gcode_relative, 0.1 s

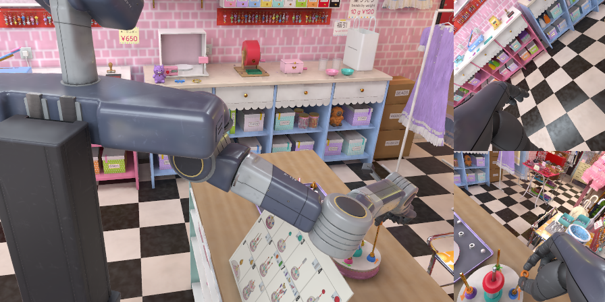R 399 -669 184, 26 24 -94, 71 -71 2, 3, tips 15 32 125, 16 58 125, 6 44 70, -10 40 63, -21 40 57. L 410 368 290, 0 0 -100, -92 -39 1, 96, tips 15 12 123, 21 -106 124, 4 -106 125, -13 -107 122, -28 -104 102. Base. Camera -608 -390 858, 88 16 -44, 19 -98 3

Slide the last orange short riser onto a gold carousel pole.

T1 G91 G1 X0.3 Y0.0 Z-1.6 A0.0 B0.0 C0.0 S0.0
